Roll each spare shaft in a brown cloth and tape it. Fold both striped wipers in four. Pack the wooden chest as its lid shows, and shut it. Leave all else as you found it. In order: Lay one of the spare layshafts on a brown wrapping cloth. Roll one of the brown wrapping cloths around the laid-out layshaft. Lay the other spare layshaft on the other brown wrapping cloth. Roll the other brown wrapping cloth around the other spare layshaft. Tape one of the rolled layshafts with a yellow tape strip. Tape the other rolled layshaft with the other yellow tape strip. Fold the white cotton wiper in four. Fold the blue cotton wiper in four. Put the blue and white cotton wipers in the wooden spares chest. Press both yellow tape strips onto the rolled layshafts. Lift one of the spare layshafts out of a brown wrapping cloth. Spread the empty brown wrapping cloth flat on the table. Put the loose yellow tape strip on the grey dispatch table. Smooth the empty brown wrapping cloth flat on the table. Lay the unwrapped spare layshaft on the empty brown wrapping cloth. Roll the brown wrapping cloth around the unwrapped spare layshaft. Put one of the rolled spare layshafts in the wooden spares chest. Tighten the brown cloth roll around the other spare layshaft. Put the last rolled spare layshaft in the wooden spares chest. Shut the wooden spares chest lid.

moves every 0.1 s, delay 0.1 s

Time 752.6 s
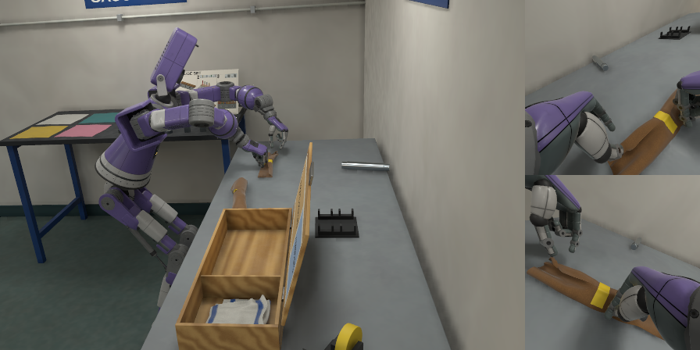C522 R486690755508597522599495483000t508553621i519539620m506547565r490543556e436609685 L505679787481595475410493544014t515474624i515432626m506457574r490460566e444627867

R500502499503496500500 L493500491496500491500
R500502499503497500500 L492502491496501491500
R500502500503497500500 L492503491496501491500
R500502499503496500500 L492502491496500491500e496503505
R500502499503496500500 L492501490496500491500
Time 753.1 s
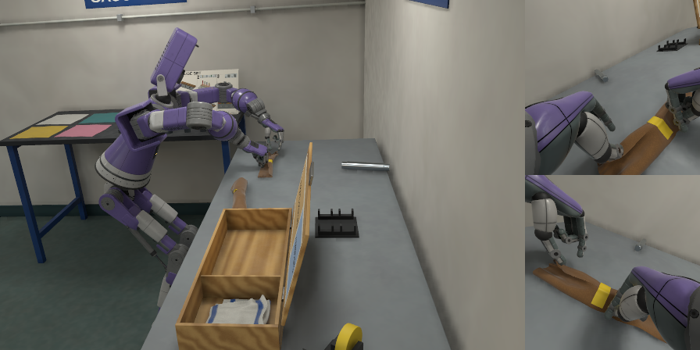C522 R486690755507596528599496490000t508553621i519539620m506547565r490543556e433611681 L502680782498595469411513544014t515474624i515432626m506457574r490460566e441630872

R499502499503496499500 L492502490495500491500
R500502499503497499500 L493503490495501491500
R500502499503496500500 L494504490495501490500
R500502499503496500500 L494504490495500490500
R500502499504496500500e495510492 L493505490495500491500
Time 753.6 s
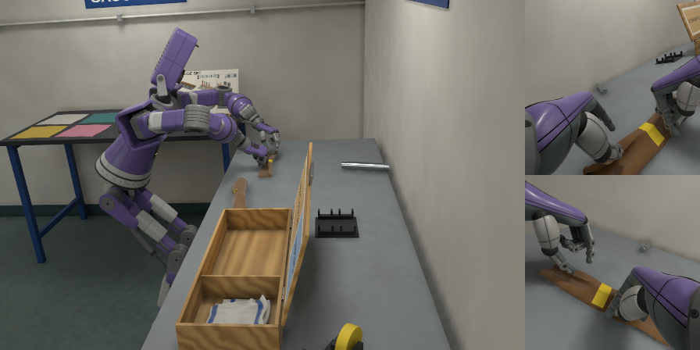C522 R486690755505594533600496497000t508554621i519539620m506547565r490543556e431613677 L499681777514591462415531543014t515474624i515432626m506457574r490460566e439637873

R500503500503497500500 L495505491496500492500
R500503500503498500500e496510493 L496505492496500493500e498512499
R500503500502498500500e497508495 L497504494497500494500e497514500
Rt510521489e498506496 L498502496498500496500
L499502498499500498500
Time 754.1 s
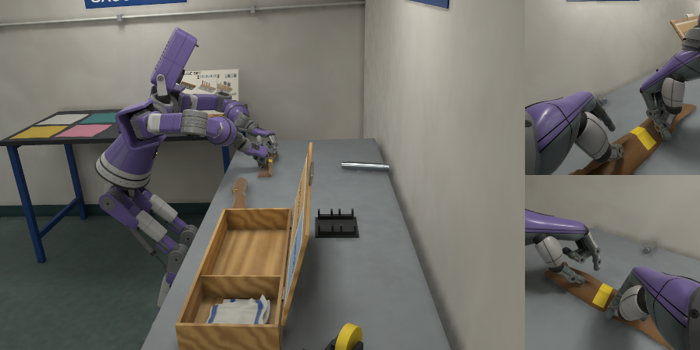C522 R486690755504593537600495500000t508554621i519539620m506547565r490543556e430616674 L497683773525587457420544541014t515474624i515432626m506457574r490460566e437643873

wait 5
L501501500
hold
hold
hold
L499502499
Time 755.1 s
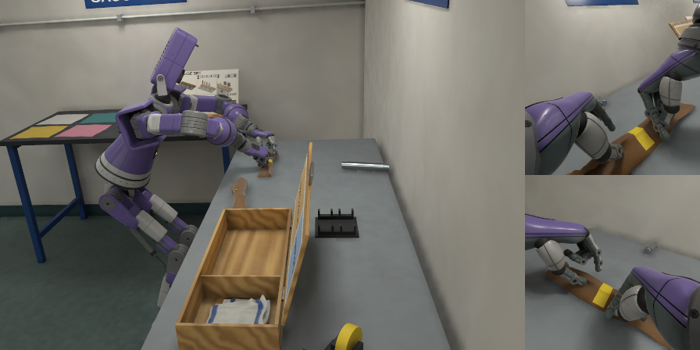C522 R486690755504593537600495501000t508554620i519538620m506547565r490543556e429616674 L497683772527586456421545540014t515474624i515432626m506457574r490460566e437645873

L497503499
L497504498
L499505498
L500506498
L500506498
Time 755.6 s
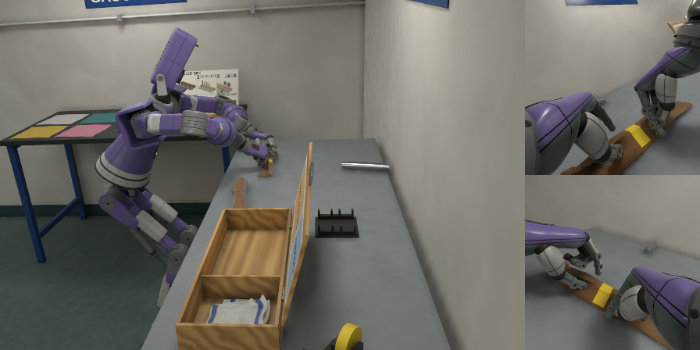C522 R486690755504593537600495501000t508554620i519538620m506547565r490543556e429616674 L496685771527586456421545540014t515474624i515432626m506457574r490460566e437647872

L501505498
L502504498
L503502498
L504500497
L505498497
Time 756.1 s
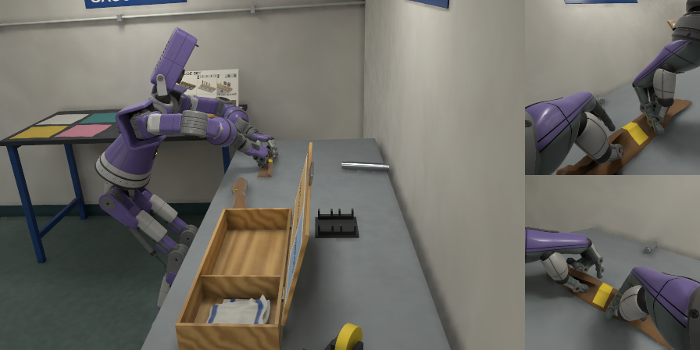C522 R486690755504593537600495501000t508554620i519538620m506547565r490543556e429616674 L497687770527586456421545540014t515474624i515432626m506457574r490460566e437648871

L506499497
L506499498
L505500498
L503500498
hold
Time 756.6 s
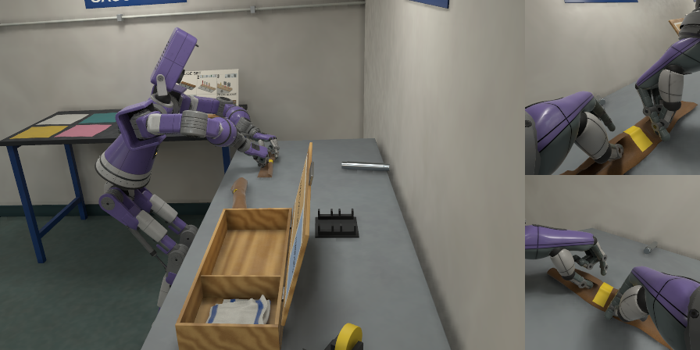C522 R486690755504593537600495501000t508554620i519538620m506547565r490543556e429616674 L499686769527586456421545540014t515474624i515432626m506457574r490460566e439648870

hold
hold
L502500499
Rt510520490 L504500498
L504500497499500499500
L503501497499500498500
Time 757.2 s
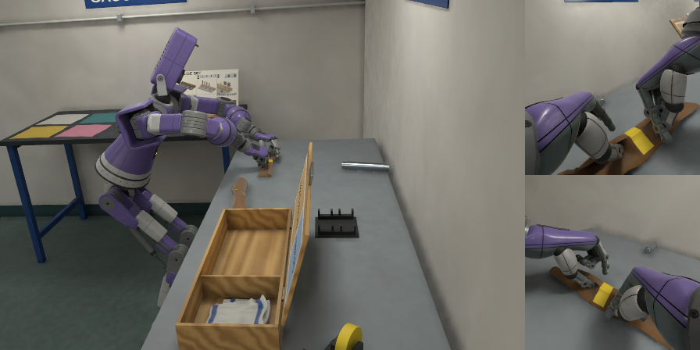C522 R486690755504593537600495501000t508554620i519538620m506547565r490543556e429616674 L501686768527586456421546540014t515474624i515432626m506457574r490460566e440648869

L501500497498499496500
L500497498497498494500
L498497500496498493500
L498496501496498493500
L498496501496498493500
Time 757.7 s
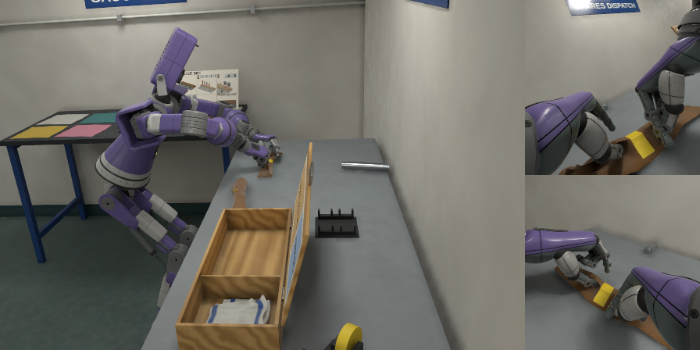C522 R486690755504593537600495501000t508554620i519538620m506547565r490543556e429616674 L501685768536581453424554536014t515474624i515432626m506457574r490460566e438653869

L498496500496499493500
L497497501496499493500
L497497501496498494500
L498498501
L500499500499500498500
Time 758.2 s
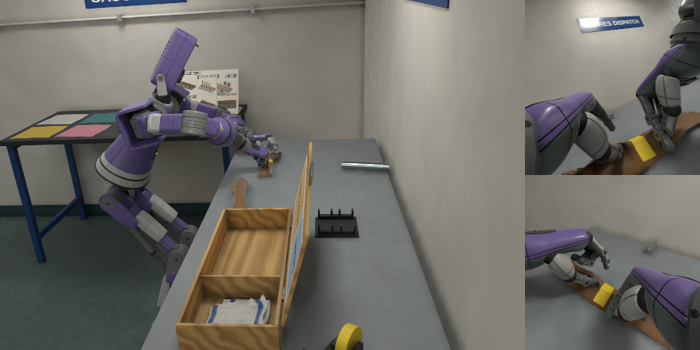C522 R486690755504593537600495501000t508554620i519538620m506547565r490543556e429616674 L500683768546573450430565530014t515474624i515432626m506457574r490460566e433660870

hold
hold
hold
hold
hold
hold
L500500500
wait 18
L501502500502500502500
L502503499503501505500
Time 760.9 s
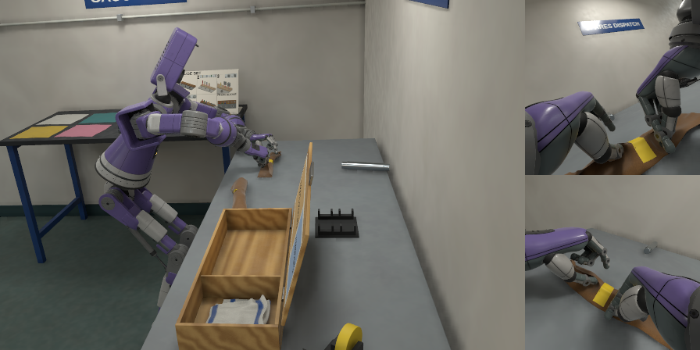C522 R486690755504593537600495501000t508554620i519538620m506547565r490543556e429616674 L500683768546574450430565531014t515474624i515432626m506457574r490460566e433660870

L503503498504501506500e511484498
L504503498505502506500
L505502498505502506500
L505500498504501505500
L503498498503501504500
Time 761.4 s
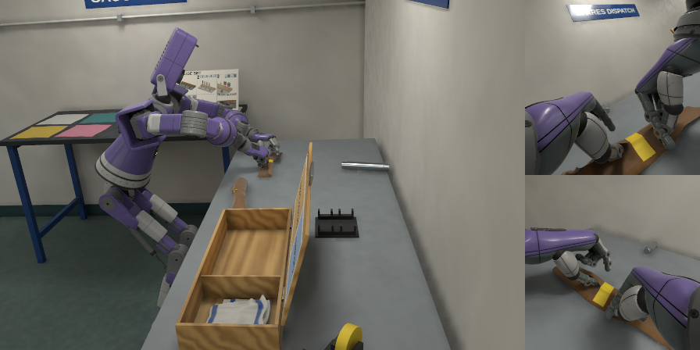C522 R486690755504593537600495501000t508554620i519538620m506547565r490543556e429616674 L501684767537581454425555537014t515474624i515432626m506457574r490460566e437654869

L502498498502501503500
hold
L501500500
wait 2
Lt500499500i500503500
L499500501t500495500i500507500
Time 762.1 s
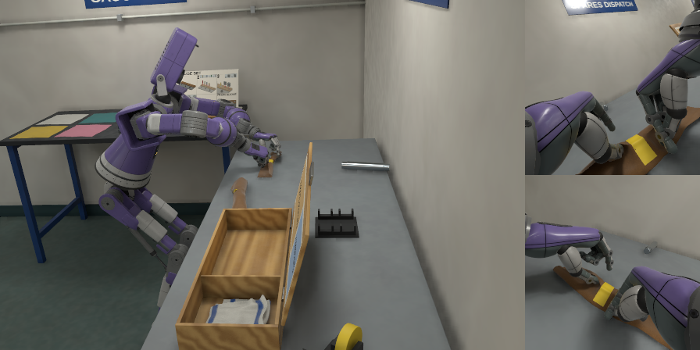C522 R486690755504593537600495501000t508554620i519538620m506547565r490543556e429616674 L502684767534583456424552539014t515474624i515432626m506457574r490460566e439650868

L498501501
L498502501t500495500i501507500
L498502501t500495500i501507500
L498502502t500495500i501507500
L497502502t500495500i501507499
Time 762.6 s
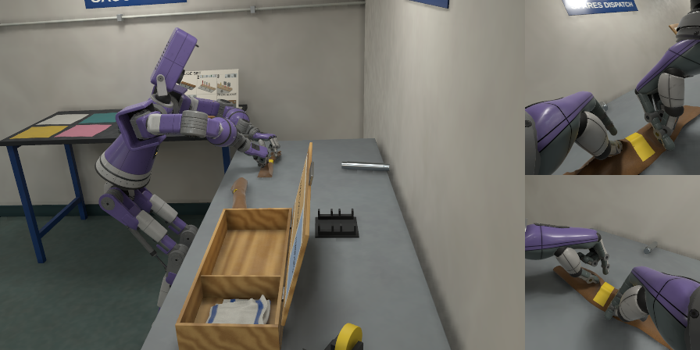C522 R486690755504593537600495501000t508554620i519538620m506547565r490543556e429616674 L501684767534583456424552539001t515466625i516443626m506457575r490460566e439651869

L497502501t500495500i501507499
L498502501t500495500i501506499
L498503501t500495500i501505499
L498502502t500494500
Lt500492499
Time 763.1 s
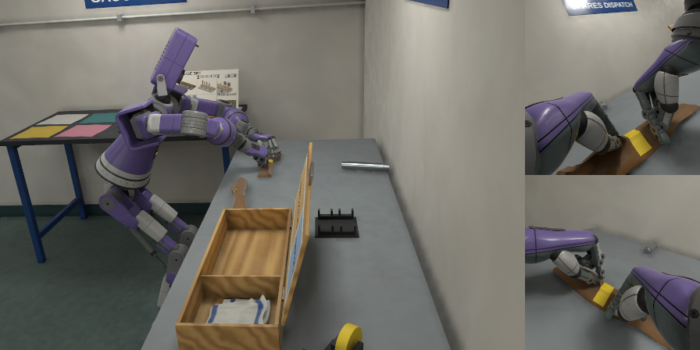C522 R486690755504593537600495501000t508554620i519538620m506547565r490543556e429616674 L499685768534583455424552539000t515463625i517448626m506457575r490460566e438651869

Li500502499
Lt501485494i502513495m500500498r500500499
Lt503474488i504525488m500500497r500500497
Lt504463482i506533481m500500497
L500499500m500500497r500500497
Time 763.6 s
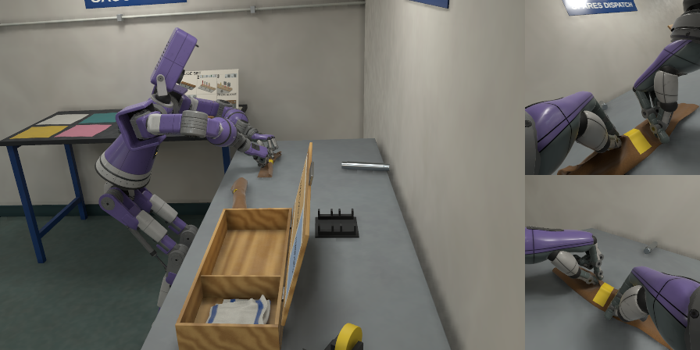C522 R486690755504593537600495501000t508554620i519538620m506547565r490543556e429616674 L499685768534583455424552539000t515462625i517449625m506457572r490460564e438651870

L500498500t504464483i506533481m500500497r500500497
L500496500m500500497
L500495500m500500497r500500497
L500495500m500500497r500500497
L500495500m500500497
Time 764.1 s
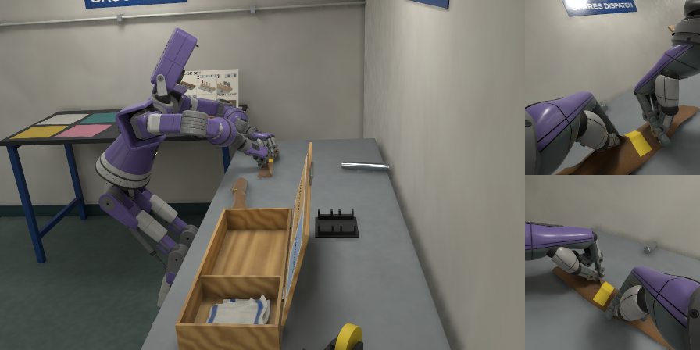C522 R486690755504593537600495501000t508554620i519538620m506547565r490543556e429616674 L499683768534583456424552539000t513459625i517447626m506457568r490460560e438651870

Lm500500497r500499497
L500499500m500500497
Lm500499498
Lr500499499
Lm500499499r500498499
Lm500499499
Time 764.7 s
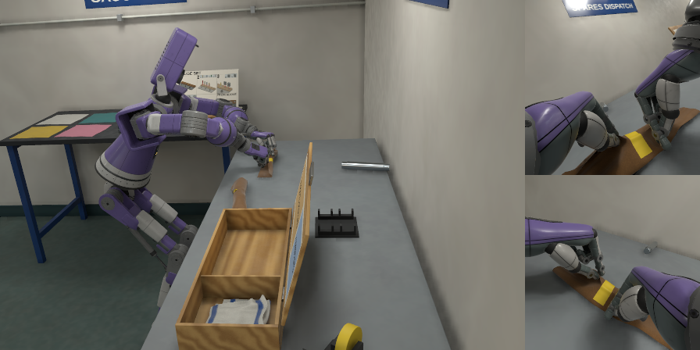C522 R486690755504593537600495501000t508554620i519538620m506547565r490543556e429616674 L499682768534583456424552539000t513459625i517447626m506455563r490457556e438650870

hold
hold
R500503500
R500504500
R500506500
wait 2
R501507500 L502499501
L502498502
L503497502
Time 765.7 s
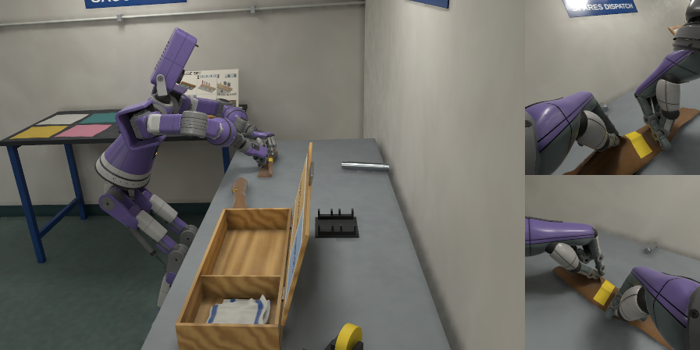C522 R486690755505593538600495501000t508555620i519538620m506547565r490543556e430617674 L499682768534583455424552539000t513459625i517447626m506455563r490457556e438650870

R500506499 L503497502
hold
hold
hold
L502499501
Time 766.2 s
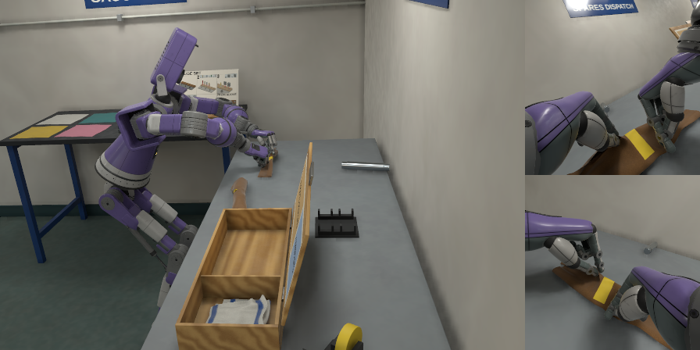C522 R486690755505593538600495501000t509555620i519538620m506547565r490543556e430617674 L499681769534583455424552539000t513459625i517447626m506455563r490457556e438649871

L503498502
L503497503
L503498503
hold
hold
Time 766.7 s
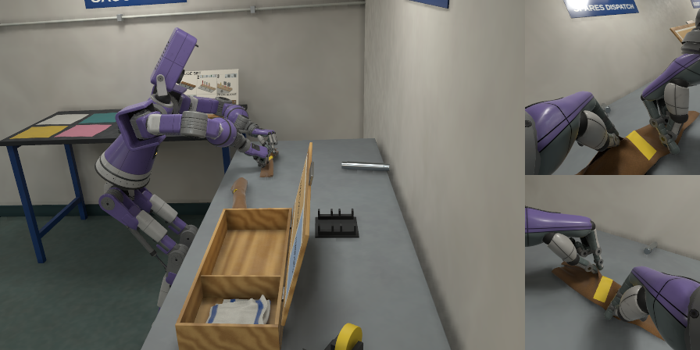C522 R486690755505593538600495501000t509555620i519538620m506547565r490543556e430617674 L500680770534583455424552539000t513459625i517447626m506455563r490457556e438648871

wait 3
L502498501
L503497502
L504497503
L503498503
hold
